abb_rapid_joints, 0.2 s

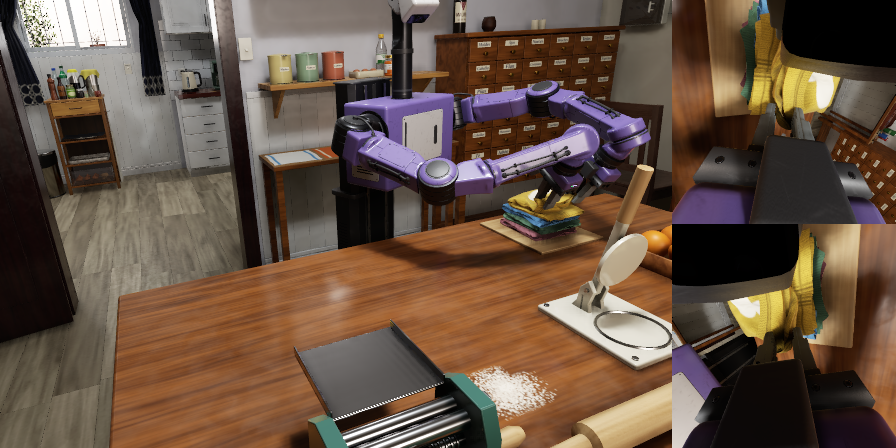R joints 71 4 120 65 45 132 127, 484 64 120, -43 31 -85, 79 -33 -52, 26. L joints 103 18 64 59 -1 -137 -22, 522 159 119, -53 8 -84, -79 32 53, 26. Torso joints 642. Base. Camera 963 -1157 531, -68 64 -35, 70 72 -5
T_ROB_R: MoveAbsJ [71.4,4.0,120.0,64.8,44.9,132.2,126.7], vmax, fine, tool0;
T_ROB_R: g_MoveTo 26.1;
T_ROB_L: MoveAbsJ [103.5,18.3,63.8,59.3,-0.6,-137.4,-21.9], vmax, fine, tool0;
T_ROB_L: g_MoveTo 25.5;
Set_torso [641.6];
Set_base [0.0,0.0,0.0];

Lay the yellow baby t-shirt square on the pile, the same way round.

T_ROB_R: MoveAbsJ [73.7,4.1,119.4,64.5,44.3,132.6,126.1], vmax, fine, tool0;
T_ROB_L: MoveAbsJ [104.4,18.2,65.0,58.6,-1.9,-136.5,-22.7], vmax, fine, tool0;
